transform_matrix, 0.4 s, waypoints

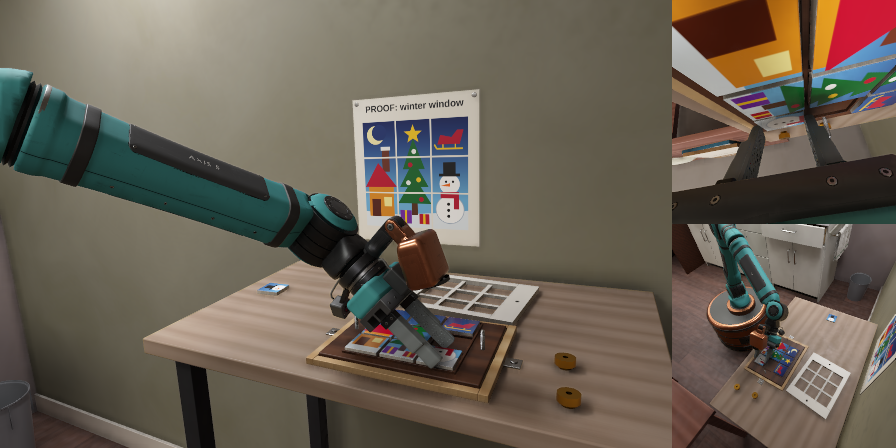R 678 -578 34, -7 -74 -67, 99 -10 0, 47. Camera 93 -699 326, 90 39 -20, 39 -92 -6
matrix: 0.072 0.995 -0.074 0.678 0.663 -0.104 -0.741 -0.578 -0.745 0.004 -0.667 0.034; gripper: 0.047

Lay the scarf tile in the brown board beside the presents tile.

matrix: 0.072 0.995 -0.074 0.678 0.663 -0.103 -0.741 -0.579 -0.745 0.004 -0.667 0.034; gripper: 0.062
